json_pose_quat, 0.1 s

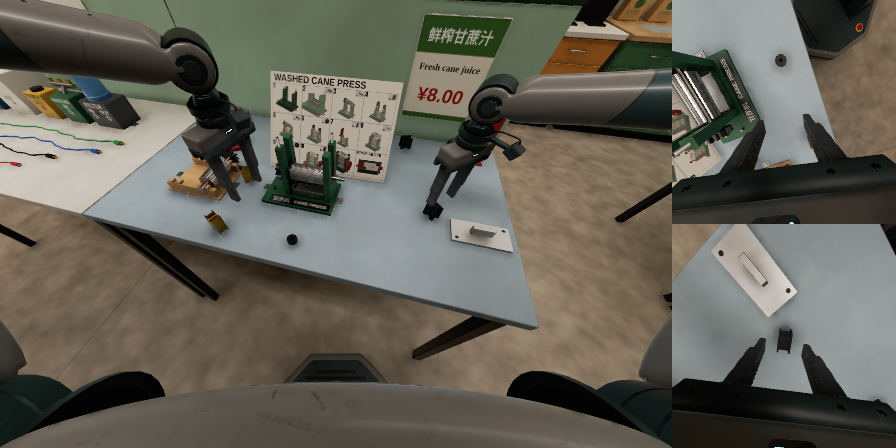R 572 -297 926, 0 0 -100, -45 89 0, 63. L 538 221 998, 1 -1 -100, -88 48 -1, 66. Base. Head 0 52. Camera 130 -1 1379, 61 0 -80, 0 -100 0
{"right": {"position": [0.572, -0.297, 0.926], "rotation": [0.001, -0.231, 0.973, 0.001], "gripper": 0.063}, "left": {"position": [0.538, 0.221, 0.998], "rotation": [0.003, -0.512, 0.859, -0.005], "gripper": 0.066}, "base": [0.000, 0.000, 0.000], "head": [-0.001, 0.916]}

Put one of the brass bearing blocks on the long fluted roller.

{"right": {"position": [0.572, -0.297, 0.927]}, "left": {"position": [0.525, 0.290, 0.992], "rotation": [0.001, -0.480, 0.877, 0.001]}}
